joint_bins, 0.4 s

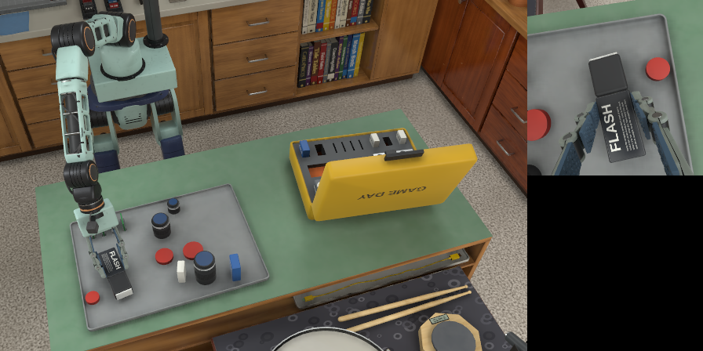R joints 25 56 12 75 3 28 -32, 719 -166 928, 41 7 -91, 16 -99 0, 49. Torso joints 431. Base. Camera 1698 -93 2294, -63 23 -74, 32 95 2

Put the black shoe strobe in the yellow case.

128 124 128 130 128 130 128 74 128 128 128 128
